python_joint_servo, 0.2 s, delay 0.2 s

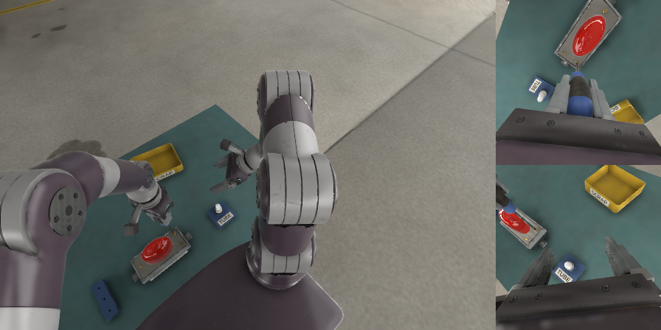R joints 41 8 64 95 81 48 17, 384 -257 179, 51 52 -68, 72 -69 1, 85. L joints -38 23 33 90 -3 34 -22, 375 -48 190, 2 3 -100, 89 46 3, 30. Torso joints 872. Base. Camera -4 -50 857, 43 -38 -82, -66 -75 0
right.servo_j([0.718, 0.135, 1.123, 1.657, 1.420, 0.830, 0.294])
right.gripper.move(0.085)
left.servo_j([-0.660, 0.402, 0.584, 1.567, -0.057, 0.591, -0.381])
left.gripper.move(0.030)
torso.move(0.872)
base.move(0.000, 0.000, 0.000)

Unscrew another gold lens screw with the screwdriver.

right.servo_j([0.717, 0.134, 1.123, 1.657, 1.420, 0.830, 0.295])
left.servo_j([-0.655, 0.411, 0.585, 1.550, -0.025, 0.620, 0.530])
left.gripper.move(0.021)
